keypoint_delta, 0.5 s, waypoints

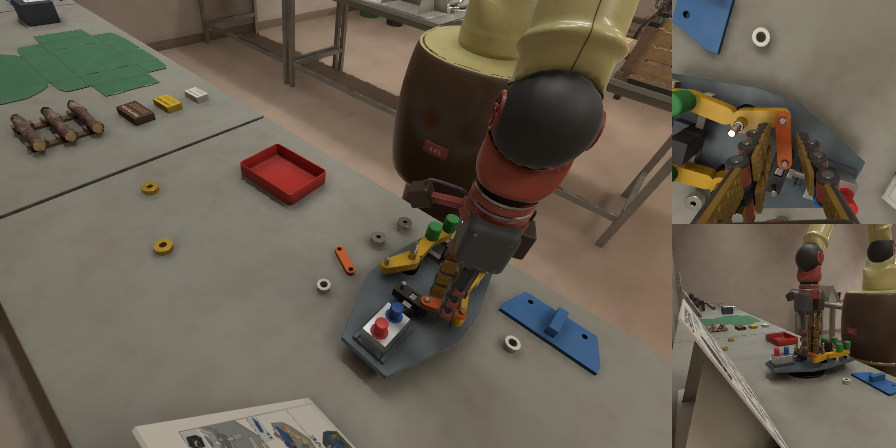R 190 412 279, 0 100 0, -34 0 -94, 28. Base. Camera 504, 6 70 71, 100 -8 0

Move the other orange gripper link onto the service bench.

R500500500493500481507500519
